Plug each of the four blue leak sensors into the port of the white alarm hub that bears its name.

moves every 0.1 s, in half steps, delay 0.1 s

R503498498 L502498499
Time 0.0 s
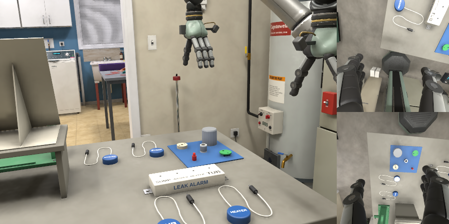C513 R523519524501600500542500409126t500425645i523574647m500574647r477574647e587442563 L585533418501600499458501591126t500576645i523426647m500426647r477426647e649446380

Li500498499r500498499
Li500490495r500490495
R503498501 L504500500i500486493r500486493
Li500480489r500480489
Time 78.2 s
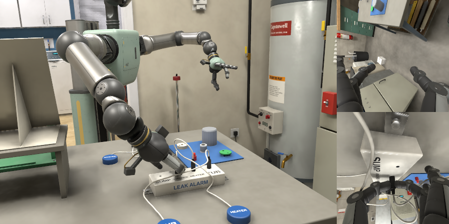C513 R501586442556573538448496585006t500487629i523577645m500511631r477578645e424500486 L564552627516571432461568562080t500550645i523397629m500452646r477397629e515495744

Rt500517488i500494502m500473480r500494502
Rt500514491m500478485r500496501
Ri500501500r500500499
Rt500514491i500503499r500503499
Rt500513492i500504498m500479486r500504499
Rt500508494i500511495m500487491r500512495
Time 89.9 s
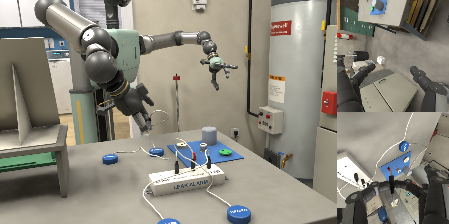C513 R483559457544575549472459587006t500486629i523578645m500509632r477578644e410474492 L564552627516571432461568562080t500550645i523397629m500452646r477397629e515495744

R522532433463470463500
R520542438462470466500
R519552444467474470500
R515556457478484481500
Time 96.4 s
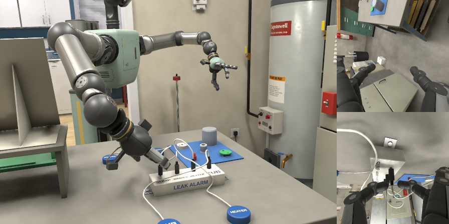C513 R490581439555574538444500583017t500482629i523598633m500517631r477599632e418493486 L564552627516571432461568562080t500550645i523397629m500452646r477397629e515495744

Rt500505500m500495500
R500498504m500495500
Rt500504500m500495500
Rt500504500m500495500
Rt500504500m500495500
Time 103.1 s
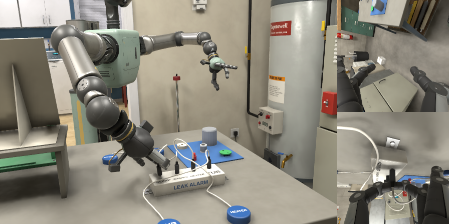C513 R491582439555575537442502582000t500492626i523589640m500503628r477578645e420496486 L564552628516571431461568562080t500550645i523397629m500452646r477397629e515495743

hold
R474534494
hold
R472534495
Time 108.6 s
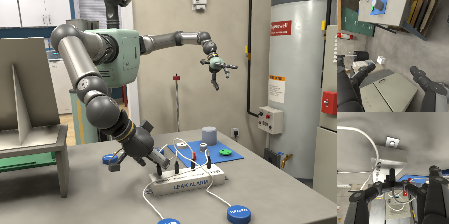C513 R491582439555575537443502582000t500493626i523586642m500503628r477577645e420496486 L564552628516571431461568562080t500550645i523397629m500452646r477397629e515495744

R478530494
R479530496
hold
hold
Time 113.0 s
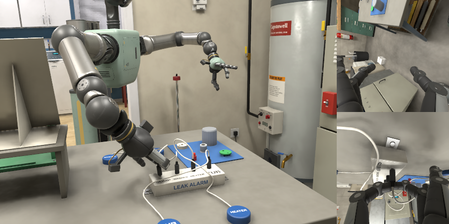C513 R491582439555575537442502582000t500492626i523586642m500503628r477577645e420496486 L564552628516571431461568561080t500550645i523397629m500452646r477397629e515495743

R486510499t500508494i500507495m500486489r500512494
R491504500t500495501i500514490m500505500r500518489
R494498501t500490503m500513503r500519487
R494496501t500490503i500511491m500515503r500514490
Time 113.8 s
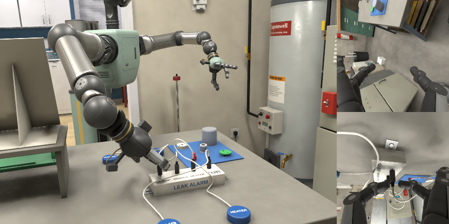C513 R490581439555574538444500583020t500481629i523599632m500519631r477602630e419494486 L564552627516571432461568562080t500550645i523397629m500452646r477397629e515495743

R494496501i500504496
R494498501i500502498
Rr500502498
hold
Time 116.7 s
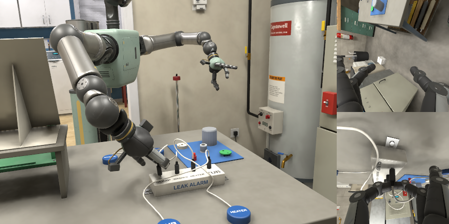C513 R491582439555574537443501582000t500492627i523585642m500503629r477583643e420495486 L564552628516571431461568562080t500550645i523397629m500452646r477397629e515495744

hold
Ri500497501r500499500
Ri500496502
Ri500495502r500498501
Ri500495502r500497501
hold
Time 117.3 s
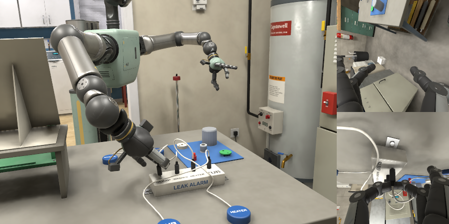C513 R491582439555575537443502582000t500492627i523580644m500503629r477581644e420496486 L564552628516571431461568562080t500550645i523397629m500452646r477397629e515495744

hold
R479530496r500499500
R477532497
hold
hold
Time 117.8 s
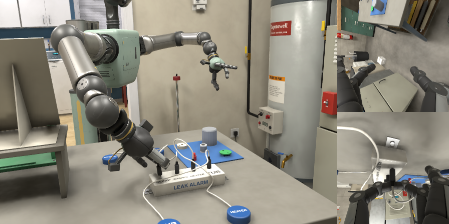C513 R491582439555575537443502582000t500492627i523578645m500503629r477577645e420496486 L564552628516571431461568561080t500550645i523397629m500452646r477397629e515495743

hold
R476534498
R476534495
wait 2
R478534494
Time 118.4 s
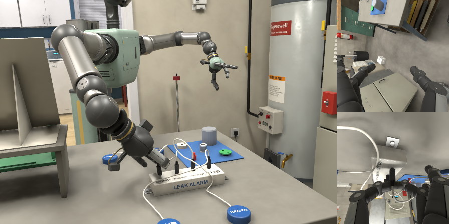C513 R491582439555575537443502582000t500492627i523578645m500503629r477577645e421496486 L564552629516571431461568561080t500550645i523397629m500452646r477397629e515495743

hold
hold
R477534497
hold
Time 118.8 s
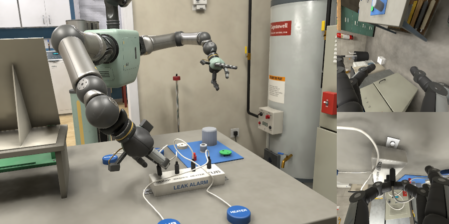C513 R491582439555575537443502582000t500492627i523578645m500503629r477577645e421496486 L564552628516571431461568561080t500550645i523397629m500452646r477397629e515495743

hold
hold
hold
R483520498t500520485i500502499m500470472r500503499
R488510500t500509493i500511495m500485487r500512494
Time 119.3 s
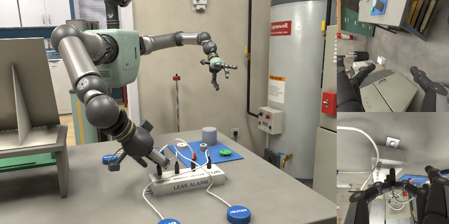C513 R491582439555575537443501582000t500492627i523578645m500503629r477578645e420495486 L564552628516571431461568562080t500550645i523397629m500452646r477397629e515495743

R494502501t500495500i500517490m500506499r500515492
R495496503t500490502i500517489m500514502r500518489
R495494503i500513491m500514502r500515489
Rt500492502i500509493m500512502r500510492
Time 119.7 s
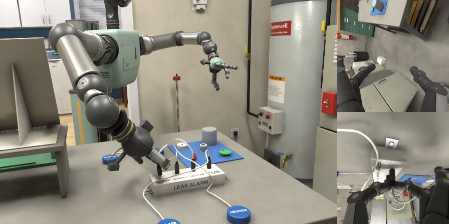C513 R491582439555575537444500583006t500487628i523595635m500511629r477596635e419494486 L564552627516571432461568562080t500550645i523397629m500452646r477397629e515495743

R495494503t500496501i500505495m500504501
R492496502r500504497
R488498500m500499500
R488502500i500502498m500499500r500501499
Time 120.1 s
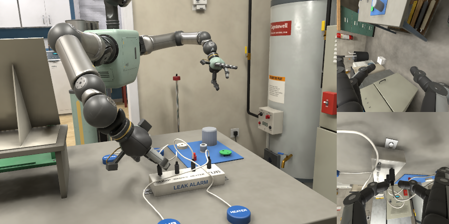C513 R490581439555574538444500583018t500481629i523598633m500517631r477602630e419494486 L564552627516571432461568562080t500550645i523397629m500452646r477397629e515495744

hold
Ri500502498
R498496504
Ri500502498
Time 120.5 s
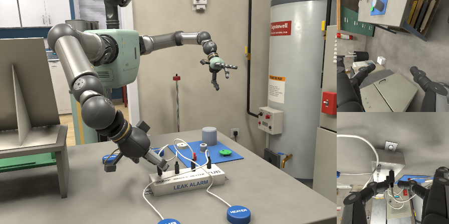C513 R489582438555574538444500583018t500481629i523597634m500517631r477602629e419494486 L564552627516571432461568562080t500550645i523397629m500452646r477397629e515495744

hold
hold
R499498503t500504500i500507494m500496500
R502498503t500505500m500495500
Rt500505500m500495500
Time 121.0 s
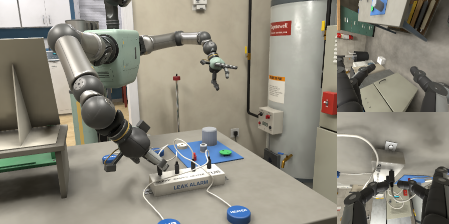C513 R490582438555574538444500583013t500484629i523598633m500514631r477602629e419495486 L564552627516571432461568562080t500550645i523397629m500452646r477397629e515495744

Rt500504500m500495500
Rt500503500m500495500
Rt500504500m500495500
Rt500503497m500493495r500499501
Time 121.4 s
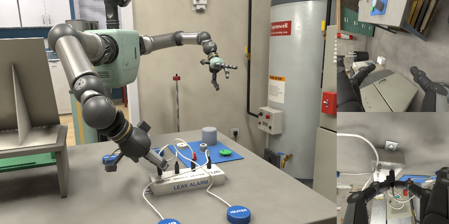C513 R490581438555574538444500583006t500487630i523600631m500510632r477602629e419494486 L564552627516571432461568562080t500550645i523397629m500452646r477397629e515495744

Rt500513490i500499500m500478483r500496503
R498502504t500521482i500496503m500468469r500494505
R498504504t500519484i500494505m500470473r500494505
R497508502t500516488i500494505m500474479r500494505
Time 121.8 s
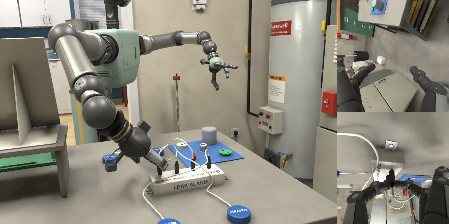C513 R490582438555574537444500583006t500487629i523594637m500511631r477597634e419495486 L564552627516571432461568562080t500550645i523397629m500452646r477397629e515495744

R497512502t500517487i500496503m500472477r500494505
R495514503t500519485i500497502m500470474r500493505
R495514503t500521482m500468470r500494504
Rt500523480m500466466
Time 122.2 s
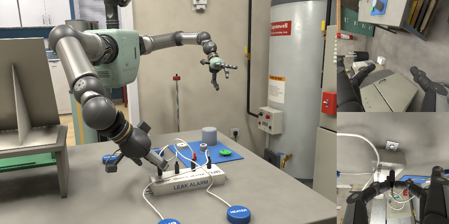C513 R490582438556574537443501582006t500487629i523590640m500510630r477590639e419496486 L564552628516571431461568562080t500550645i523397629m500452646r477397629e515495744

Ri500498501r500496502
Rm500465467r500496502
Rt500525479i500497502m500464466r500496502
Ri500497502r500496502
Rr500496502
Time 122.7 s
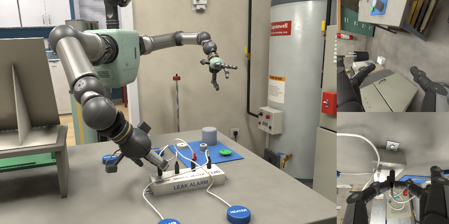C513 R490582438556574537443501582006t500487629i523586642m500510630r477583643e420496486 L564552628516571431461568562080t500550645i523397629m500452646r477397629e515495744

Ri500499500r500496502
R491512505
R491512508i500499500r500497501
R491516508i500497502
R491518508i500496502m500464465r500498501
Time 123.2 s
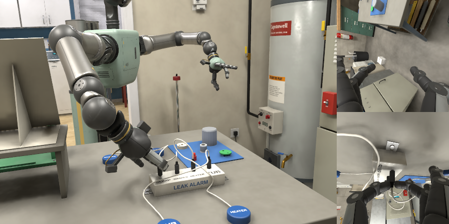C513 R490582438556574537443501582006t500487629i523584642m500510631r477579645e419495486 L564552628516571431461568562080t500550645i523397629m500452646r477397629e515495743

R490520506
R488520502
Ri500498500
hold
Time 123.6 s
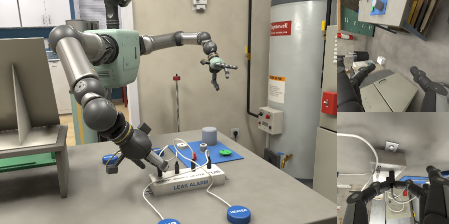C513 R490583439556574537443502582005t500487629i523580644m500510630r477578645e419496486 L564552628516571431461568562080t500550645i523397629m500452646r477397629e515495744

R488518502i500498501
hold
hold
hold
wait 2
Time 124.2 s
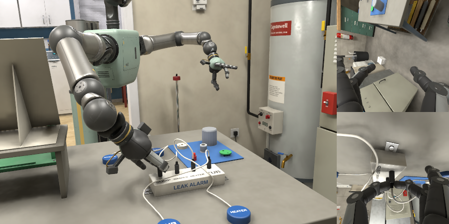C513 R490583439556574537443502582005t500487629i523578645m500510630r477578645e419496486 L564552628516571431461568562080t500550645i523397629m500452646r477397629e515495744

R489518504
hold
R489518504
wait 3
R490512503
R493504504
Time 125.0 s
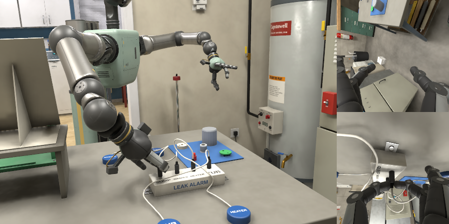C513 R490583439556574537443502582005t500487629i523578645m500510630r477578645e419496486 L564552628516571431461568562080t500550645i523397629m500452646r477397629e515495743

R495498503
R497494502
hold
hold
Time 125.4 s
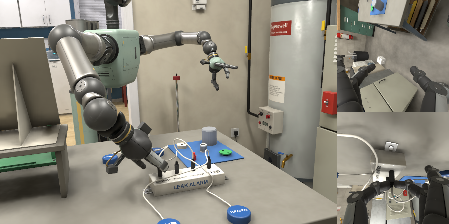C513 R490583439555574537444500583005t500487630i523578645m500510631r477578645e419495486 L564552627516571432461568562080t500550645i523397629m500452646r477397629e515495744

R496494505t500526477m500463463
hold
hold
hold
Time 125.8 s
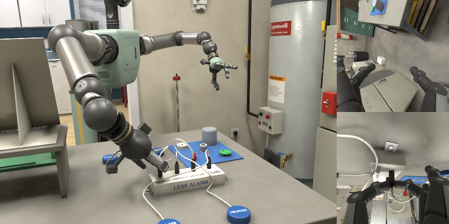C513 R490583439555574537444500583004t500487630i523578645m500509632r477578645e419495486 L564552627516571432461568562080t500550645i523397629m500452646r477397629e515495744

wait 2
Rt500525479i500502499m500465466r500502499
Rt500514489i500512494m500479482r500512494
Rt500500498i500518489m500499496r500516491
Rt500494500i500516490m500508499r500520486
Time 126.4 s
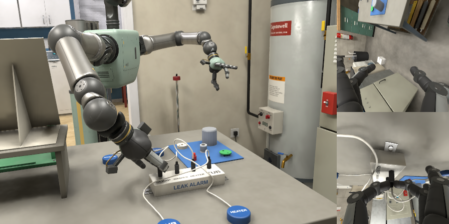C513 R491583439555574538443500582001t500488630i523585642m500507631r477585642e419495486 L564552627516571432461568562080t500550645i523397629m500452646r477397629e515495744

Rt500492500i500511492m500512500r500514489
Rt500493500i500509493m500511501r500509492
Rt500497500m500504501
Rr500502498
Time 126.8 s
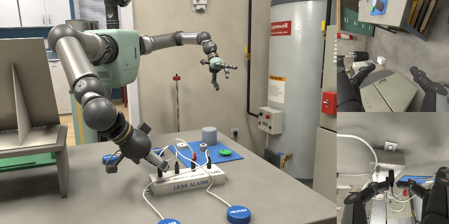C513 R490583439555574538444500583019t500481629i523600632m500518630r477601630e419495486 L564552627516571432461568562080t500550645i523397629m500452646r477397629e515495744

Rt500501500m500498500
Rt500501500
Rm500499500
hold
hold
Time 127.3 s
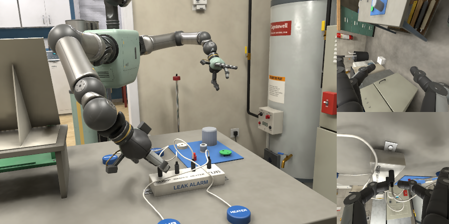C513 R490583439555574538444500583017t500482629i523602630m500517631r477602629e419495486 L564552627516571432461568562080t500550645i523397629m500452646r477397629e515495744

R496484500496500505500t500496500m500504500
R493466499492500509500t500493500m500507500
R491438500488500519500t500490501m500510500
R486416499482500529500t500489500m500511500
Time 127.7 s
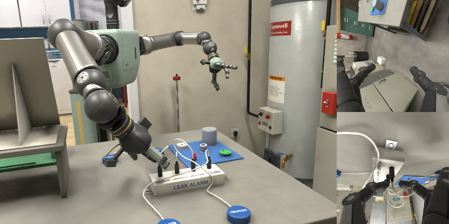C513 R489577438550580534444500583029t500476629i523602630m500523631r477602629e420486487 L564552627516571432461568562080t500550645i523397629m500452646r477397629e515495744

R487402501478500533500t500488503m500512503
R489402504476500534500t500487507m500512507
R491400505478500533500t500487512m500512512
R494404506482500529500t500487513m500511512
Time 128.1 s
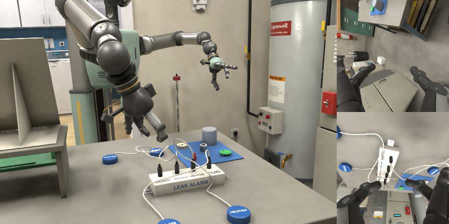C513 R486556438528594518444501583058t500462636i523602630m500538638r477602629e428462497 L564552627516571432461568562080t500550645i523397629m500452646r477397629e515495744

R498418505489498518500t500489509i500501499m500509508
R498432505495498507500
R498454504499500503500
R499472503i500502498
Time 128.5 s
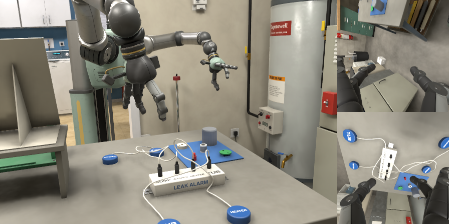C513 R485541438520597513444500583079t500451645i523601631m500547646r477602629e432453503 L564552627516571432461568562080t500550645i523397629m500452646r477397629e515495744

R499488503
hold
hold
hold
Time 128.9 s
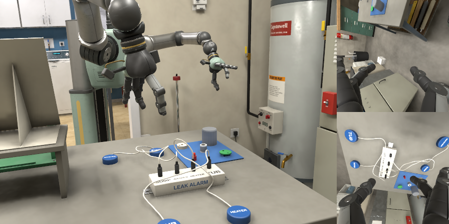C513 R485540438520597513444500583079t500451645i523601631m500547646r477602629e432452504 L564552627516571432461568562080t500550645i523397629m500452646r477397629e515495744

hold
hold
hold
hold
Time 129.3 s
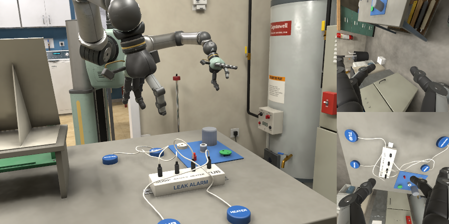C513 R485540438520597514444500583078t500451645i523601631m500547646r477602629e432452504 L564552627516571432461568562080t500550645i523397629m500452646r477397629e515495744

R498498501
